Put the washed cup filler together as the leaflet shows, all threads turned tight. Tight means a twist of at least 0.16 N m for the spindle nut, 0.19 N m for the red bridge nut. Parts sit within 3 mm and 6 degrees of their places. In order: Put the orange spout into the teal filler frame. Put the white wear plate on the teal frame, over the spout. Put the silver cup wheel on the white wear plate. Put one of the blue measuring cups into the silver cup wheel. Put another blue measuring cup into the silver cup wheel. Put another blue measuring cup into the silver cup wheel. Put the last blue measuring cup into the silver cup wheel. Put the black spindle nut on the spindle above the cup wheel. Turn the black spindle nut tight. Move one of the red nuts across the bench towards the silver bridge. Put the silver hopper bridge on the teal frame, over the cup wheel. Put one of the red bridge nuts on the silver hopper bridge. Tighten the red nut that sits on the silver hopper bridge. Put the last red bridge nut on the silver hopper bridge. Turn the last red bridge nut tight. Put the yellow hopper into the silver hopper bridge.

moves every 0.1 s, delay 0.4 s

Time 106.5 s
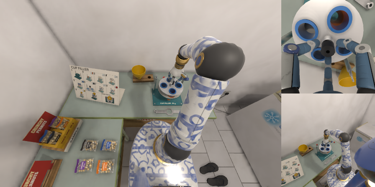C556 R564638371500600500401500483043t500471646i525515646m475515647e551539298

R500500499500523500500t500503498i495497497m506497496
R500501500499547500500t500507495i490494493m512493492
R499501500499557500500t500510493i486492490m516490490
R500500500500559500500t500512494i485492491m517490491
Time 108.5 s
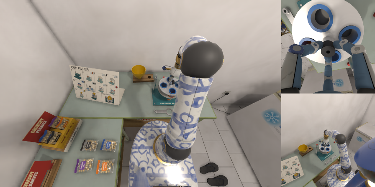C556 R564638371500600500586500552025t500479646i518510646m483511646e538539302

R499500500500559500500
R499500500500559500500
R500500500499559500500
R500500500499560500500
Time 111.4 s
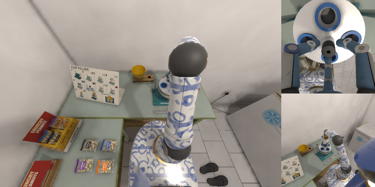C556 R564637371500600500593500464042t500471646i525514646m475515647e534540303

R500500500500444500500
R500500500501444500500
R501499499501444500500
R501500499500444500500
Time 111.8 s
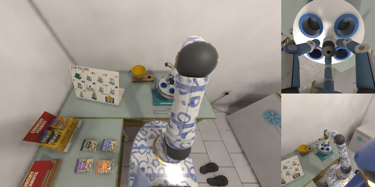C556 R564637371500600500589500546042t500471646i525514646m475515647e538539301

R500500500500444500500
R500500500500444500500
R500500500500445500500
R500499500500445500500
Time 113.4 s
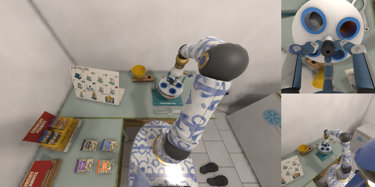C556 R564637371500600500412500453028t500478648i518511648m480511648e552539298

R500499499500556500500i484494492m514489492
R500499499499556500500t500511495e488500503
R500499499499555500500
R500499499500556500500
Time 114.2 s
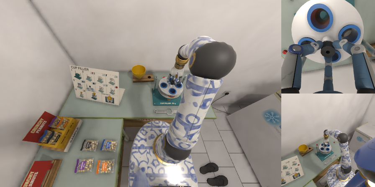C556 R564638371500600500447500585026t500479646i518509646m482511646e544539300

R499500499500556500500
R499499499499556500500i484494493m514488492
R499500499499556500500
R500500499500556500500
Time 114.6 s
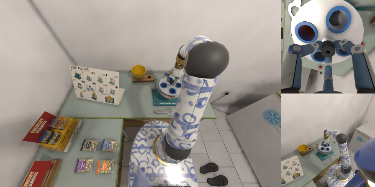C556 R564638371500600500530500595026t500479646i518510646m482511646e541539301

R499500499500556500500
R499500499499556501500
R499500499500555501500
R499500499500556500500
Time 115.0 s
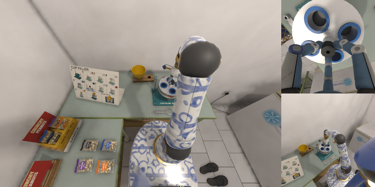C556 R564638371500600500591500540026t500479646i518510646m482511646e537540302

R499500499499556500500e485504505
R499500500499556500500i483495492m513487492
R499500500499556500500
R499500499500556500500
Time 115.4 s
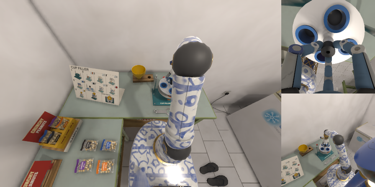C556 R564638371500600501591500458026t500479646i519510646m482511646e533540303

R499500500500555500500
R499500500499552500500t500509497i488496495m511491495
R499500500499532500500t500503499i496499499m504497499
R499500500500511500500t500499500i501500500m500501500
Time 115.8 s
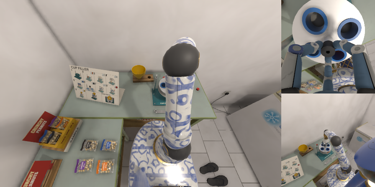C556 R564638371500600500528500404026t500479646i518510646m482510646e526543305

Ri501501500m499500500
Rt500499500i501501500m498501500
Rt500498500i501501500m498501500
Rt500495500i505503500m495503500
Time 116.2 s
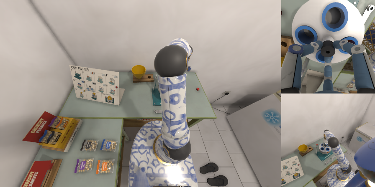C556 R564638371500600500468500405027t500478646i519510646m481511646e523544307

Rt500494500i505504500m495503500
Rt500496500i504503500
hold
hold
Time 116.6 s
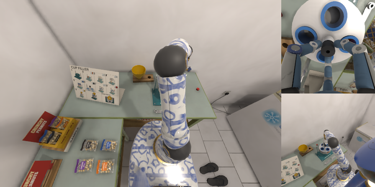C556 R564638371500600500468500405033t500474646i521512646m479512646e523544307

hold
R500500500500477500500
R500500500500454500500
R502499500501447500500
R501499500501447500500
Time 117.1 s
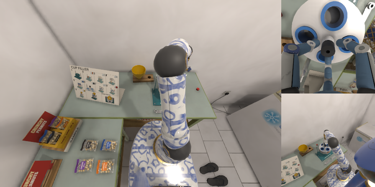C556 R564638371500600500468500405042t500471646i525515647m475514647e523544307

R500499500500446500500
R500499500500446500500
R501499500501447500500
R501499500501446500500
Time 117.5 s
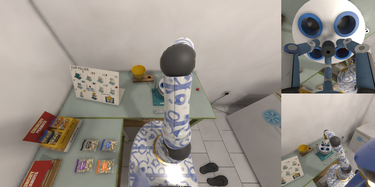C556 R564638371500600500541500409042t500471646i525515647m475515647e528542305

R500500500500446500500
R500500500500446500500
R500499500501447500500
R500499499501446500500
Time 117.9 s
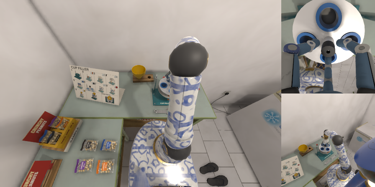C556 R564638371500600500595500468042t500471646i525515647m475515647e534540303

R500500500500446500500
R500500500500447500500
R500500500500446500500
R500499500500446500500
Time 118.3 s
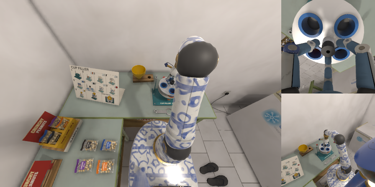C556 R564638371500600501588499548042t500471646i525515647m475515647e538539301

R500500500500446500500
R500500500500446500500t500502500i498499500m502499500
R500500500500446500500t500508500i493496500m507496500
R500499500500451500500t500511500i490494500m510494500
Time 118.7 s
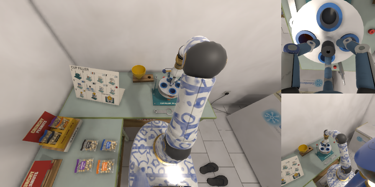C556 R564638371500600500525500597042t500471646i525515647m475515647e542539300

R500499500500469500500t500511500i490494500m510494500
R500500500500493500500t500509500i492495500m508496500
R500501500500522500500t500505497i493495495m508496495
R500501500500545500500t500511493i485490490m516491489
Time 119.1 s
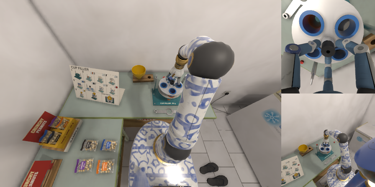C556 R564638371500600500448500585030t500477646i520512647m480512647e546539300

R500501500500554500500t500516490i478488485m521486485
R500500500500555500500i479489487m520487487
R500500499500556501500i479490488m519488488
R500499500500556501500t500515493
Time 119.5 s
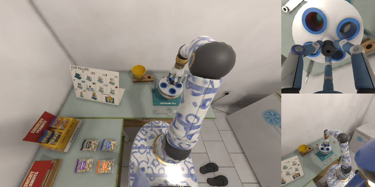C556 R564638371500600500471500596026t500479647i519510647m482511647e545539300

R500499500499555500500e487502504
R499500500499555500500
R499500500500555500500
R500500500500551500500
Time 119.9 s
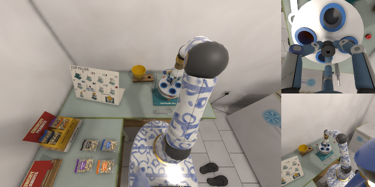C556 R564638371500600500552500586025t500479646i518510646m483511646e541539301

R500499500500532500500
R500499500500512500500
R500500500500502500500t500513494i482492491m516489491
Rt500510496i485494493m512490494
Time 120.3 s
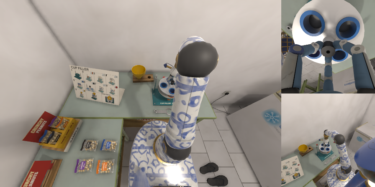C556 R564638371500600500598500521025t500480646i518510646m483511646e536540302

R500499500500501500500
R500500500500509500500i486493493m513491493
R500500499500518500500
R500500499500522500500
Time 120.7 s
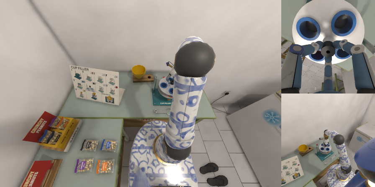C556 R564638371500600500599500511025t500479646i518510646m482510646e536540302

R500500500499523500500
R500500500499522500500
R500500500500522500500t500511495i484494492m513489492
R500500500500523500500t500513494i481493491m515487491
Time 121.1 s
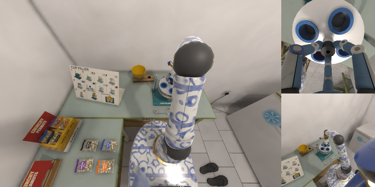C556 R564638371500600501599500488026t500479646i518510646m482511646e535540302

R500500500500521500500t500515493i479493489m516486490
R500500500500513500500t500516492i477493488m517485489
Rm516484489
hold
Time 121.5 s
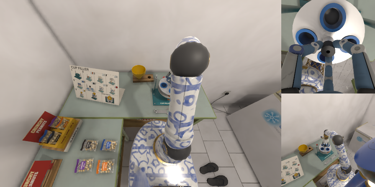C556 R564638371500600500590500455026t500479646i519509646m483512646e533541304

hold
R500500500500509500500i476494488m515483489
R500500500500517500500
R500500500500519500500
R500500500500518500500i476495488m514482489
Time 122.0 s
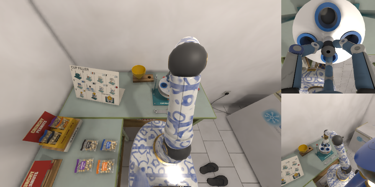C556 R564638371500600500584500446025t500480646i520508646m484512646e532541303

R501500500499519500500
R501500500499518500500i474498488m513479490
R499499499500511500500i475500489m513478489
R499499499i475502489m513476488
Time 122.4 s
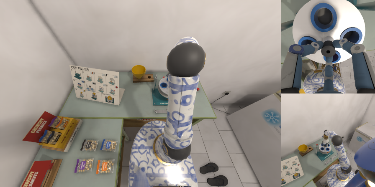C556 R564638371500600501570500429025t500479646i520507646m485513646e531541304

R499499499500502500500
Ri474503489m512474488
hold
Rt501512495i480500492m511481491
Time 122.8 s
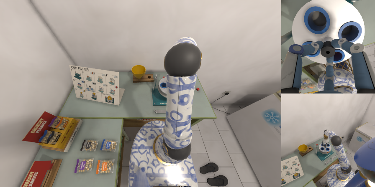C556 R564638371500600500555500417025t500479646i519505645m485515646e529542304

Rt500504498i494500498m504494498
Rt500499500i501500500m499500500
Rt500499500i501501500m498500500
Rt500498500i500502500m497500500
R500500500t500498500i500503500m497500500
Rt500494500i503506500m494502500
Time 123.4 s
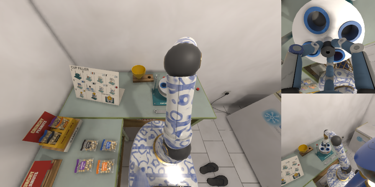C556 R564638371500600500554500416027t500478646i521504646m485516646e529542304

Rt500494500i506508500m492501500
Rt500494500i505509500
Ri502506501m495499501
hold
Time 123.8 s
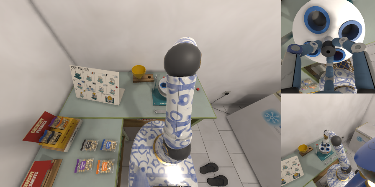C556 R564638371500600500554500416033t500475646i523507646m481516646e529542304

hold
R500493500
R500485500t500502501i498499500m501498500
R500478499t500502500i496498499m504497499
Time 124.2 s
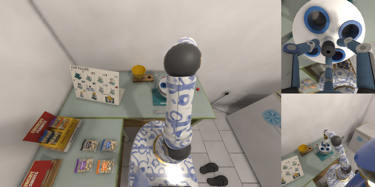C556 R564638371500600500554500416046t500469646i527516647m474516647e529542304

R500475500t500508498i489493496m511493496
R500478500t500501500i499500500m501500500
R500483500i502501501m498501501
R500491500
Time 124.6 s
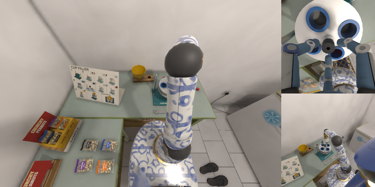C556 R564632371500600500554500416043t500471647i526515647m475515647e530540302

R500497500
Rt500499500
hold
hold
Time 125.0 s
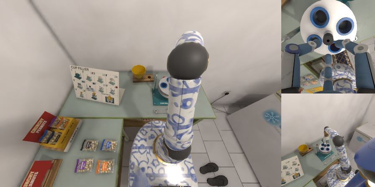C556 R564625371500600500554500416039t500472646i524514646m476514647e530539300

B506500500
B516500500
B525501499
B530501499
B532501499
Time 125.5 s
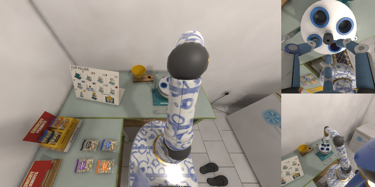C556 R564624371500600500554500416041t500471647i525514647m476514647e530539300

B530501500
B523501500
B512500500
hold
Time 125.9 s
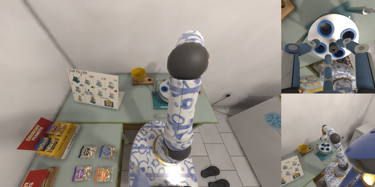C556 R564625371500600500554500416041t500471647i525514647m476514647e531539300

hold
hold
hold
hold
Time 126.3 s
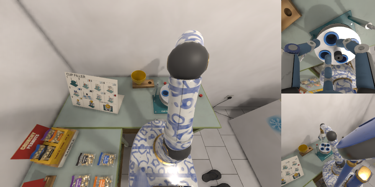C556 R564625371500600500554500416041t500471647i525514647m476514647e530539300

hold
R512498500
R526497500
R542496500
R554494501
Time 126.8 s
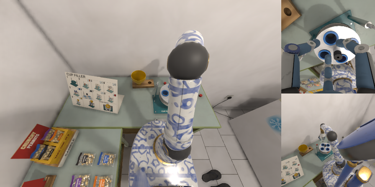C556 R564625371500600500554500416041t500471647i525514647m476514647e530539300

R561494501500501500500
R564496501
R562503501
R560512501501501499500
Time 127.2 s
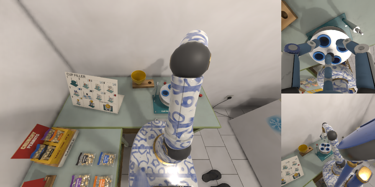C556 R578623371500600500554500416041t500471647i525514647m476514647e537541305

R556524501
R552534500
R546542501
R539548501501501499500
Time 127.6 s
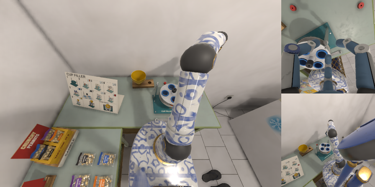C556 R608624371500600499553500415041t500471647i525514647m476514647e550549315

R534552500
R530555501
R528555501
R526552501501501499500
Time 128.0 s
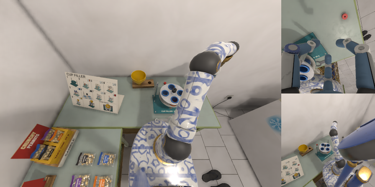C556 R627639371500600499553500415041t500471647i525514647m476514647e565563323

R521541501
R514528501
R507515501
hold
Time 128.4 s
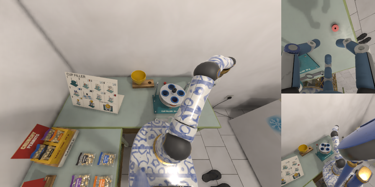C556 R641663370500600499552500415041t500471647i525514647m476514647e577578327

hold
hold
R499508500
R498516500
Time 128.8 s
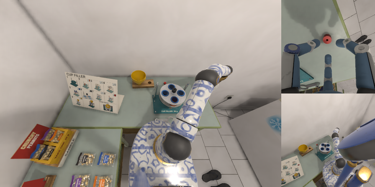C556 R646673371500600500552500414041t500471647i525514647m476514647e581585328

R498520500
R498520500
R499518500
R500515500
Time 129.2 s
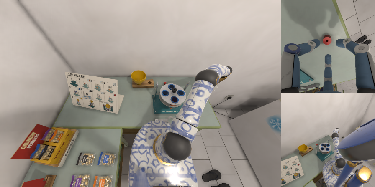C556 R646676371500600500552500414041t500471647i525514647m476514647e581586328

R500509500
hold
hold
Rt500503500i498499500m503498500
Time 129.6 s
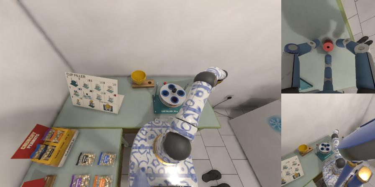C556 R645684371500600500552500414041t500471647i525514647m476514647e582590329

Rt500508500i493496500m508496500
Rt500512500i490494500m511494500
Rt500512500i489494500m511494500
Rt500502500i498499499m502498499
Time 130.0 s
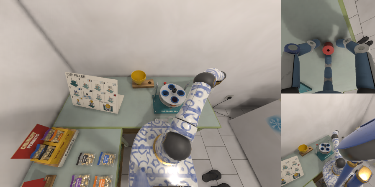C556 R645686371501600500552500414040t500472646i525514647m476514647e582590329

Rt500504497i493496495m507495495
Rt500509494i486492491m513492491
Rt500512493i484491491m516491490
Rm515492492
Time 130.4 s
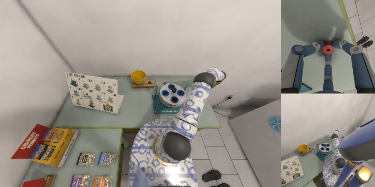C556 R645685371501600500552500414023t500481648i518510648m484510648e582590329

Rt500511495i485492493
hold
hold
R500493498
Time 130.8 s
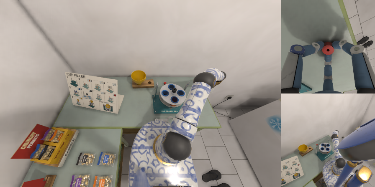C556 R645686371501600500552500414021t500482645i517509646m485509645e582590329

R498487494
R493486482
R488490467
R484493456
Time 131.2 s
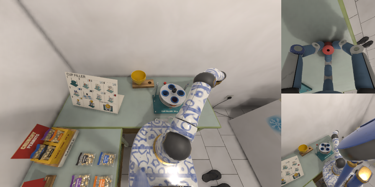C556 R645685370500600500551500414021t500481645i517509646m485509646e582589329

R481496449
R480498446499501500500e488467485
R481498445e490470484
R481498445
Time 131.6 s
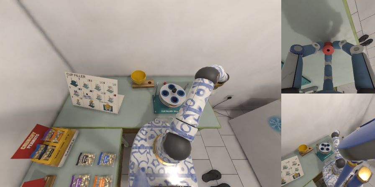C556 R641680358501600501551500414021t500481645i517509646m485509646e577575326

R481499445499501501500
R481500447
R482499451
R486499461
